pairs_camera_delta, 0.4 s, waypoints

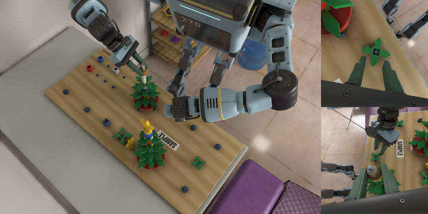R -67 -141 950, 64 61 47, -43 79 -44, 27. L 65 22 1075, -5 10 99, 100 -8 6, 33. Base. Camera 1007, -1 -50 -86

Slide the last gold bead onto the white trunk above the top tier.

R: position x=+0 y=+28 z=+49 rotation rx=+0.0 ry=+0.0 rz=+0.1 grip=-11 | L: position x=+0 y=-1 z=-1 | base forward=+0 left=+0 turn_left=+0.0
